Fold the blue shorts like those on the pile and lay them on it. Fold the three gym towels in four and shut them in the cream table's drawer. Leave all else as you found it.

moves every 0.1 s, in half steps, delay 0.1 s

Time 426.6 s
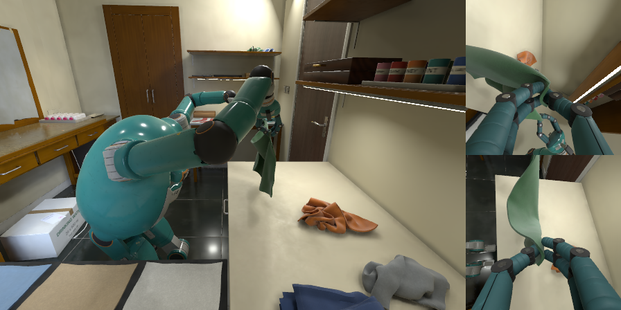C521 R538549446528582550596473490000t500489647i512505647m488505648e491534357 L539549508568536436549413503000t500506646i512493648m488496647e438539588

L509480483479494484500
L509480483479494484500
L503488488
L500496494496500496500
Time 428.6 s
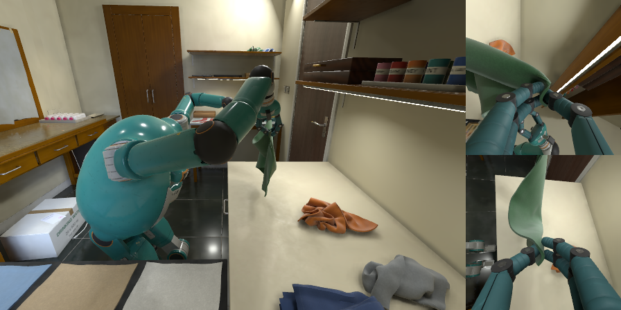C521 R538549446528582550596473490000t500489647i512505647m488505648e491534357 L541543504575514435535409522000t500506646i512493648m488496647e437537587

hold
hold
hold
hold
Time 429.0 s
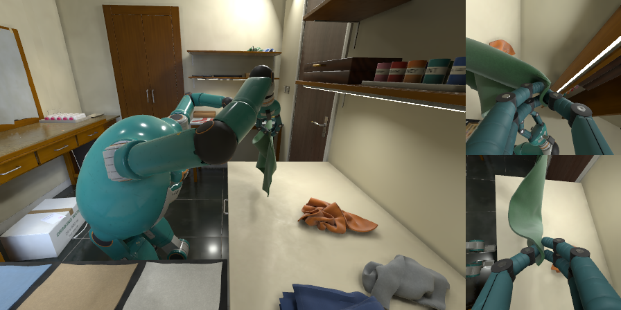C521 R538549446528582550596473490000t500489647i512505647m488505648e491534357 L541543504575514435535409522000t500506646i512493648m488496647e437537587

hold
hold
hold
hold
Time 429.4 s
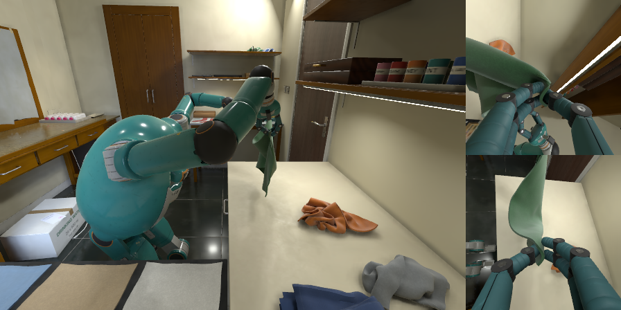C521 R538549446528582550596473490000t500489647i512505647m488505648e491534357 L541543504575514435535409522000t500506646i512493648m488496647e437537587

hold
R511496491 L498502500507502489500
R520492480 L496504500514504477500
R524492476 L496506500518504472500e496512504
R522492478 L496506500518504472500
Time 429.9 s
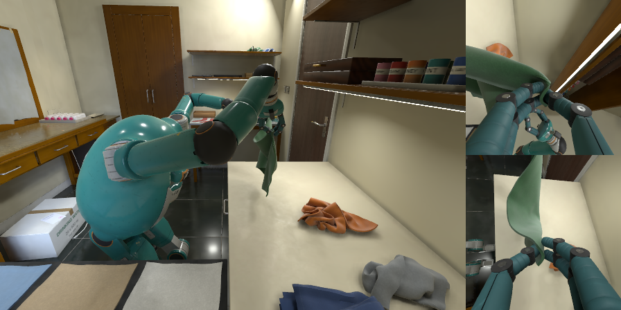C521 R541547444528582550596473490000t500489647i512505647m488505648e491534357 L540544504575510435526404515000t500506646i512493648m488496647e436537587

R522492478 L498504498518504470500
R522494478 L498506498520504472500
R517496483 L498504496522504474500
R511500487 L498504498522504476500
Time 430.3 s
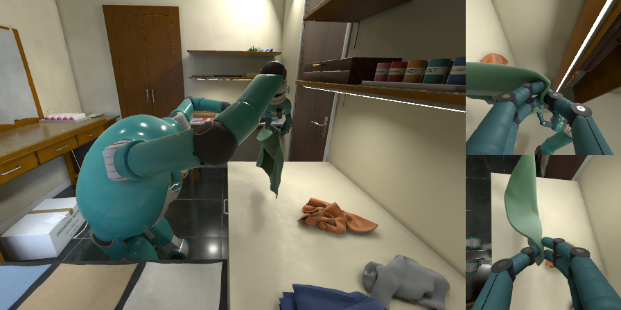C521 R545546439528582550596473490000t500489647i512505647m488505648e490534356 L539545504575504434508400503000t500506646i512493648m488496647e437543589

R509500489 L500502500522502478500
R507500489 L500502502522502480500
R507500489 L500502502522502480500
R507500487 L500502500522502478500
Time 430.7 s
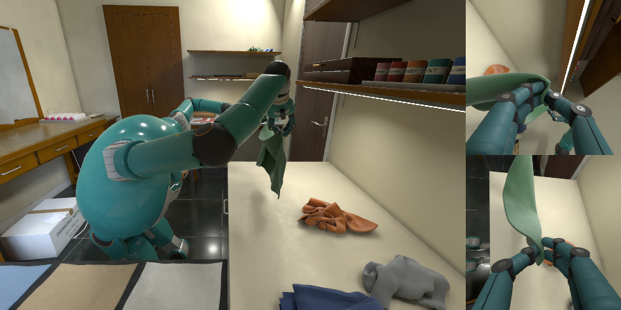C521 R547546437528582550596473490000t500489647i512505647m488505648e490534356 L539545503574503433491401486000t500506646i512493648m488495647e437544589

R507500489 L500500500522502478500
R509500489 L500502500522502478500
R509500489 L500502500522502478500
R507500489 L500500500520502478500
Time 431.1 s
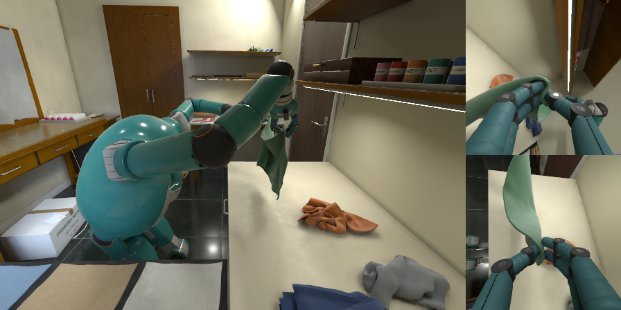C521 R549546434528582550596473490000t500489647i512505647m488505648e490535355 L539546503574502432473409468000t500506646i512493648m488495647e437545589

R507498487 L500502500520502480500
R507498487 L500502500522500480500
R505500492 L500502500522500480500
R502500496 L500502500522502478500
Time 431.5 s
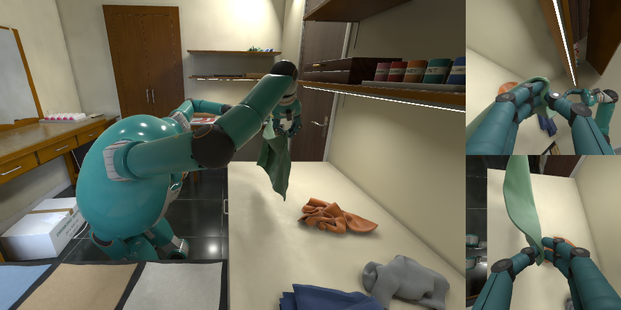C521 R551546432528582550596473490000t500489647i512505647m488505648e490535355 L539546503574501432459421454000t500506646i512493648m488495647e437546589

R500500496 L500502502522502478500
R500500496 L500500502522500480500
R500500496 L500502500522500480500
R500500496 L500502498522500480500
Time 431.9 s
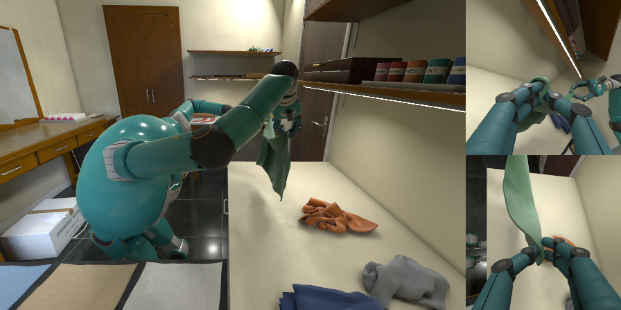C521 R551546431528582550596473490000t500489647i512505647m488505648e489535354 L539547504573501432449435444000t500506646i512493648m488495647e437547589

R500500496 L500502500522500480500
L500502500524500480500
R500500498 L500502500524502478500
R500500496 L500502500522502480500
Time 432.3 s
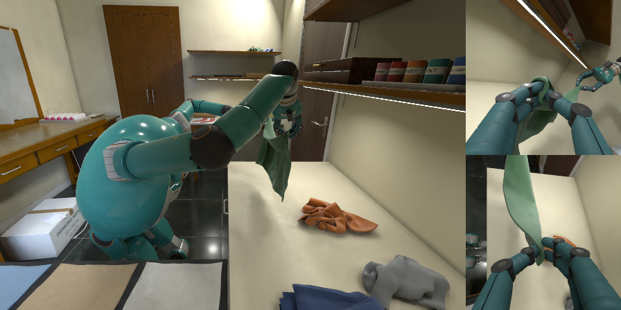C521 R551546430528582550596473490000t500489647i512505647m488505648e489535354 L539547503574501432439457433000t500506646i512492648m488495647e437547589

R500500496 L500500500520500480500
R500500496 L500502498522500480500
R500500496 L500502500522502480500
R498500496 L500502500524502480500
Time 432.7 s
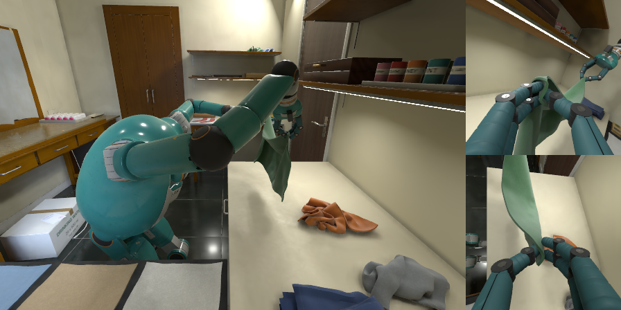C521 R551546429528582550596473490000t500489647i512505647m488505648e489535353 L539547503573501432434476428000t500506646i512492648m488495647e437547589

R496500496 L500500500524502480500
R496500496 L500502500522502480500
R496500496 L500502500522502480500
R496500496 L500500500522500480500
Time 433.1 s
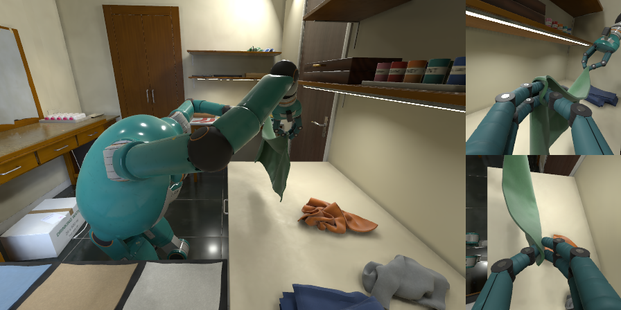C521 R550546428528582550596473490000t500489647i512505647m488505648e489536352 L539548503573502431431499427000t500506646i512492648m488495647e437547589

R496498494 L500502500524500480500
L498502500524502480500
R496500496 L500502500522502480500
R496500496 L500500500522502480500
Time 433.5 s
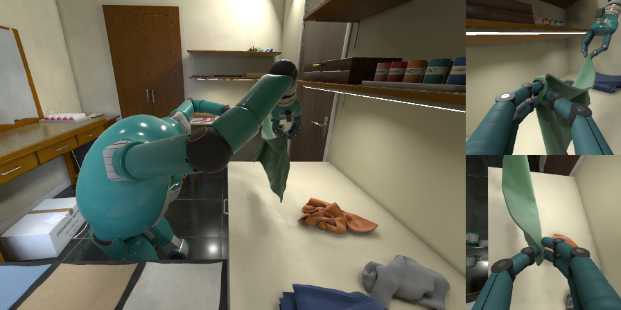C521 R549546427528582550596473490000t500489647i512505647m488505648e488536351 L539548503573503431433525430000t500506646i512492648m488495647e437546589

R496500496 L500500500522502480500
R496500496 L500502500525502482500
R492504495496500498500 L500500502527504492500e502482496
R487506493492500497500 L500502500528508504500e503472494
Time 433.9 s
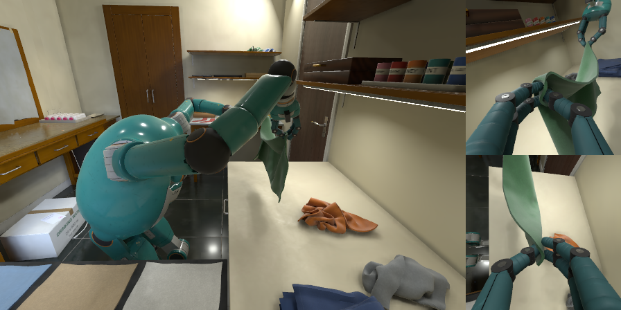C521 R548546427528582550596473490000t500489647i512505647m488505648e487536350 L539549503572504431437544436000t500506646i512492648m488496647e437545589

R483506491492502495500 L502502502535510509500
R483506491492502495500 L502502502533508509500
R485508493492500497500 L502500500531508508500
R485506493492500497500 L502500500531508510500
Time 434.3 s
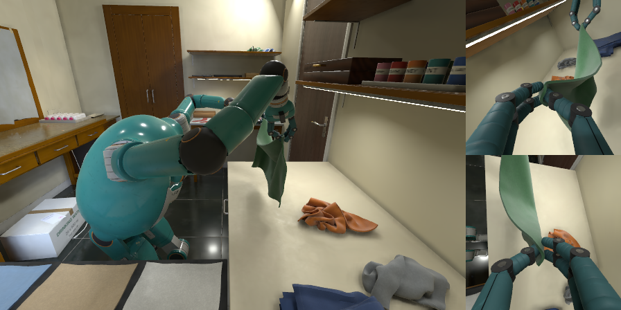C521 R545547425532584545595469491000t500489647i512505647m488505648e485535348 L539549503568523430432554452000t500506646i512492648m488495647e439540588

R487508489492502495500 L502502500527508516500
R491508487492502495500 L502502500522506520500
R493508487492500497500 L502500500520506520500
R493506485492500497500e489492491 L502500500520506522500
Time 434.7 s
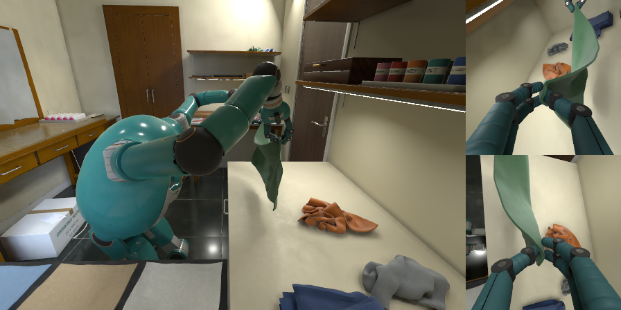C521 R543549423535585539593465493000t500489647i512505647m488505648e484535346 L540550503560543433423555467000t500506646i512492648m488495647e445538587

R493508485492500497500e489492491 L500500498520506522500
R493506487492500497500 L500500498520506520500
R495502492 L500500500513504513500
hold
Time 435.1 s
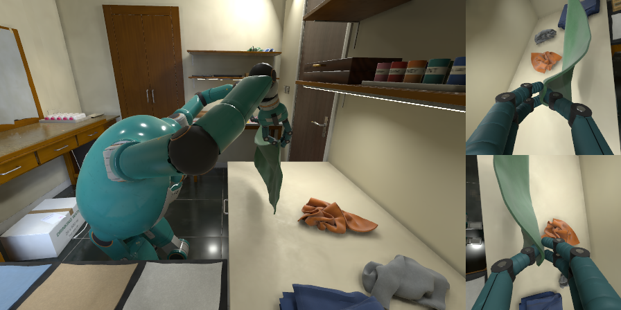C521 R541551419537587533592462495000t500489647i512505647m488505648e482533344 L539551503548563439413545479000t500506646i512492648m488495647e454536584

L500500500
R500500500
hold
hold
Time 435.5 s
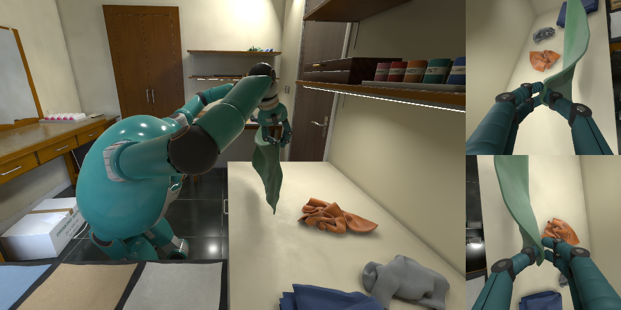C521 R541551419537587533592462495000t500489647i512505647m488505648e481533344 L539551504547564440413545480000t500506646i512492648m488495647e456535583

hold
L502502500
hold
hold
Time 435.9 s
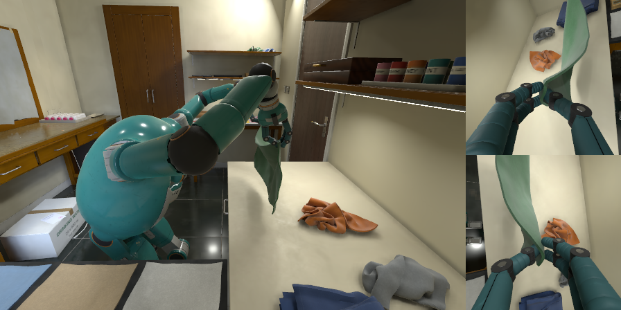C521 R541551419537587533592462495000t500489647i512505647m488505648e481533344 L540551503547564440413545480000t500506646i512492648m488495647e456535583

hold
hold
hold
hold
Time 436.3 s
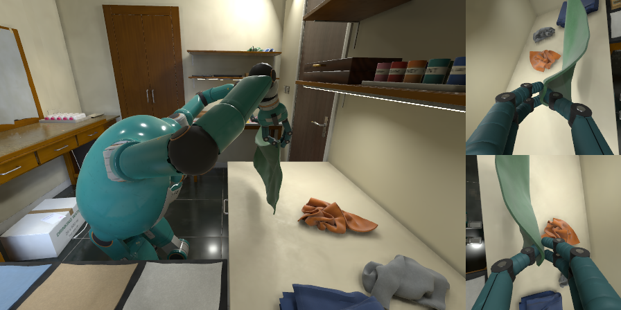C521 R541551419537587533592462495000t500489647i512505647m488505648e481533344 L540551503547564439413545480000t500506646i512492648m488495647e456535583

hold
hold
hold
hold
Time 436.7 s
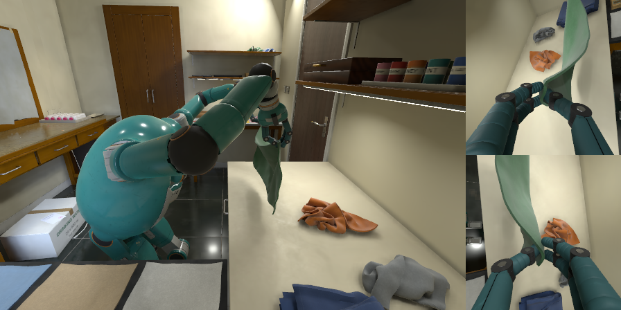C521 R541551419537587533592462495000t500489647i512505647m488505648e481533344 L540551503547564439413545480000t500506646i512492648m488495647e456535583

hold
hold
hold
hold
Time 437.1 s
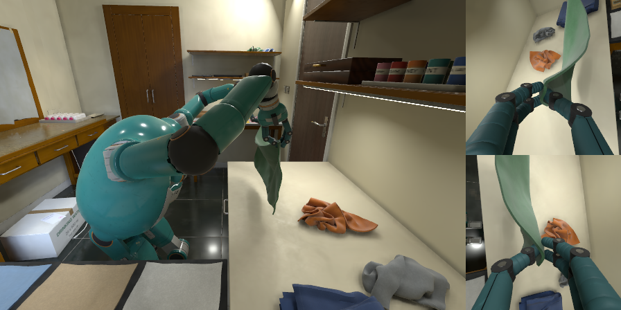C521 R541551419537587533592462495000t500489647i512505647m488505648e481533344 L540551503547564439413545480000t500506646i512492648m488495647e456535583

hold
hold
hold
hold
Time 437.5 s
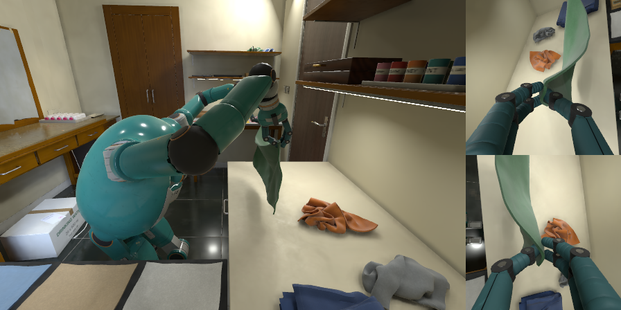C521 R541551419537587533592462495000t500489647i512505647m488505648e481533344 L540551503547564439413545480000t500506646i512492648m488495647e456535583

hold
hold
hold
hold
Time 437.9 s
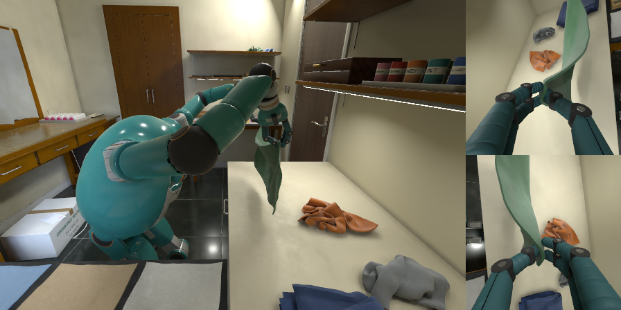C521 R541551419537587533592462495000t500489647i512505647m488505648e481533344 L540551503547564439413545480000t500506646i512492648m488495647e456535583

hold
hold
hold
hold
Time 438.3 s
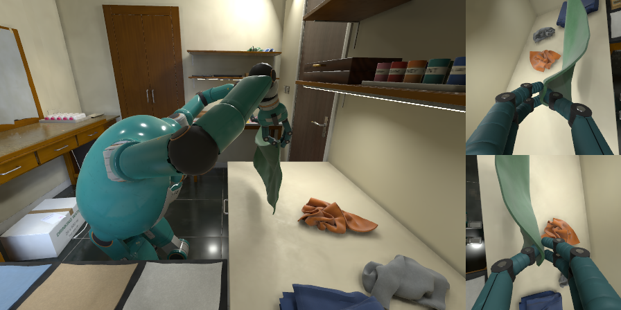C521 R541551419537587533592462495000t500489647i512505647m488505648e481533344 L540551503547564439413545480000t500506646i512492648m488495647e456535583

hold
R487502491496502500500 L492502495506502502500
R477504484494504500500 L483502489512502503500
R472504480494504500500 L481502488514500503500
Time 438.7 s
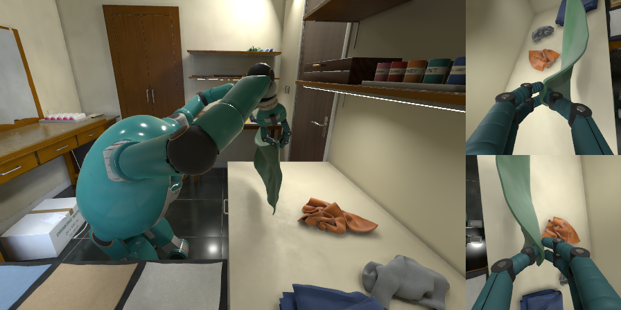C521 R540551418537587532592462495000t500489647i512505647m488505648e481533343 L539551503547565440413545481000t500506646i512492648m488495647e456535583

R472504480494504500500 L481502490514500503500
R472504480494502500500 L481502490514500503500
R474502480494502500500 L481502488516502503500
R474504480494504500500 L483504487516502505500
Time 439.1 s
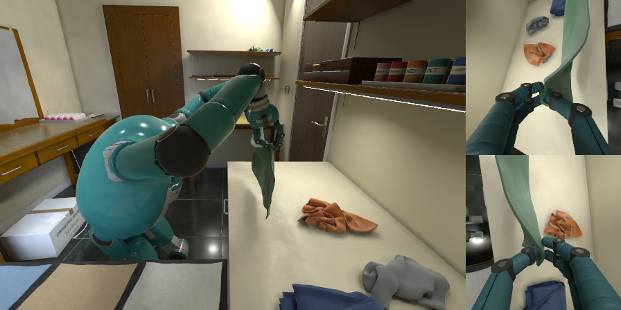C521 R534552414538588527592462494000t500489647i512505647m488505648e477532340 L535552501545572448412545486000t500506647i512492648m488495647e459534582

R472502480494504500500 L483504489514500505500
R472504480494504502500 L481502490514500503500
R472504480494504502500 L481502490514502503500
R474504482494502500500 L483504487514502503500
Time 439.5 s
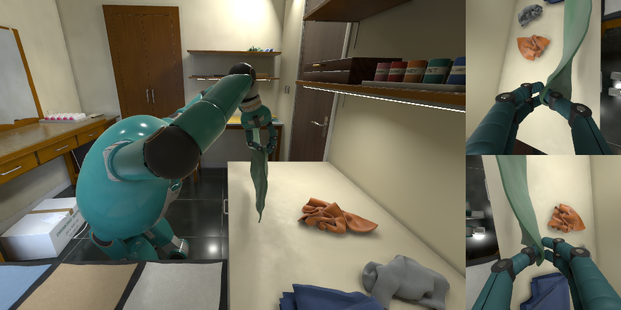C521 R528553410538590522592462493000t500489647i512505647m488505648e474532337 L531553499543579456411544491000t500506647i512493648m488496647e462533580

R474504480494502500500 L483504487514500503500
R472504480494504502500 L481502488514500503500
R472502480494504502500 L481502490514502503500
R472502482494502500500 L483502489514502505500
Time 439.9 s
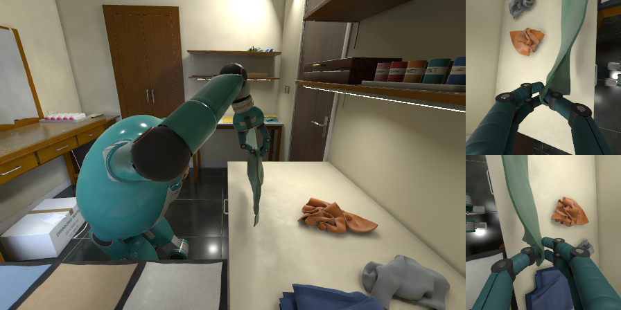C521 R522554405538591517592462493000t500489647i512505647m488505648e470531334 L527554496541584465410543497000t500506647i512493648m488496647e467531577

R474504482494502500500 L483504489516500505500
R474504480494504500500 L483504487516500503500
R472504480494504500500e477492488 L481504488514502503500
R472504480494504502500 L481502490514502503500
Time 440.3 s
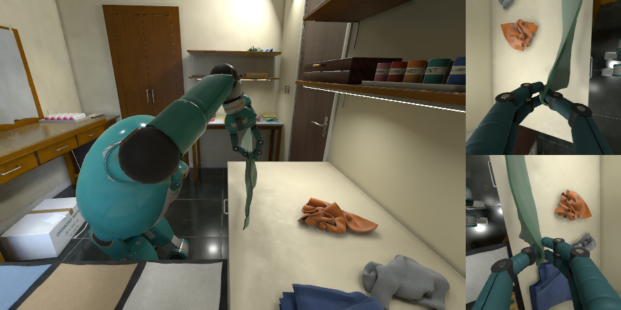C521 R516555400538592512592462492000t500489647i512505647m488505648e466531331 L522555494539589476409541503000t500506647i512493648m488496647e471528574

R474504480494504502500 L481502490514500503500
R474504480494502500500 L483504487514500503500
R474502482494502500500 L483504489514500503500
R483502489 L490502495
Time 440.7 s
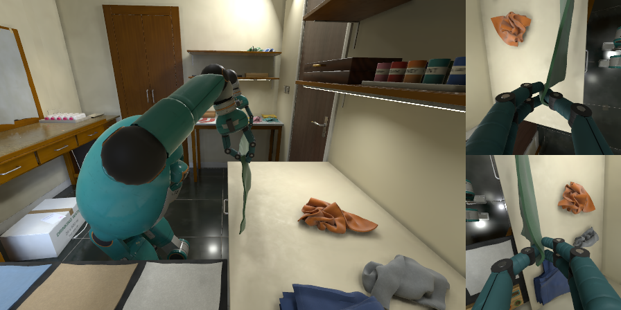C521 R510556396538592507592462492000t500489647i512505647m488505648e461530328 L518556492537592486408538507000t500506647i512493648m488496647e476525569

L496500498502500502500
hold
hold
hold
